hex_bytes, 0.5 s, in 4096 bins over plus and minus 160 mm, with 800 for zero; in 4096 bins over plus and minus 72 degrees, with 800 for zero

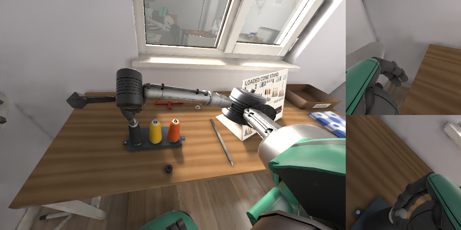R -124 323 295, -1 100 1, -32 -2 95, 10, tips 15 32 124, 24 55 124, 6 59 124, -10 43 56, -22 42 51. L -399 216 199, 29 88 38, 78 1 -63, 58, tips 15 -10 125, 24 -83 126, 6 -83 126, -10 -40 66, -22 -40 59. Base. Head -28 34. Camera 474, 6 69 72, 100 -9 0

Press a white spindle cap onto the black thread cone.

7FD7F9894800800800FFF8128197FE7F87EE7FD7F97EE7FA80080080080080080080080080080080080064E800800800800800800800800800800800800800800800800800800800800
